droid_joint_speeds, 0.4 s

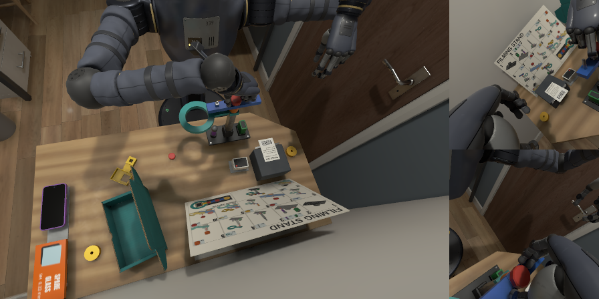R joints 98 21 -73 96 122 -78 -37, 405 49 253, 0 1 -100, -43 90 1, 41, tips 15 19 125, 24 75 125, 6 75 125, -10 40 66, -22 40 59. L joints 118 79 -70 123 105 -94 29, 381 299 333, 0 0 -100, -94 34 0, 43, tips 14 -18 124, 24 -76 126, 6 -76 125, -10 -40 66, -22 -39 59. Torso joints 576. Base. Camera 750 -140 784, -33 20 -92, 24 96 12

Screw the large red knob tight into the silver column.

[0.05, -0.59, -0.07, -0.82, 0.44, -1.12, -1.82, 0.57, 0.000, 0.000, 0.000, 0.000, 0.000, 0.000, 0.000, 0.000, 0.000, 0.000, 0.000, 0.000, 0.000, 0.000, 0.000, 0.00, 0.00, 0.00, 0.00, 0.00, 0.00, 0.01, 0.55, 0.000, 0.000, 0.000, 0.000, 0.000, 0.000, 0.000, 0.000, 0.000, 0.000, 0.000, 0.000, 0.000, 0.000, 0.000, -0.001, 0.000, 0.000, 0.000]
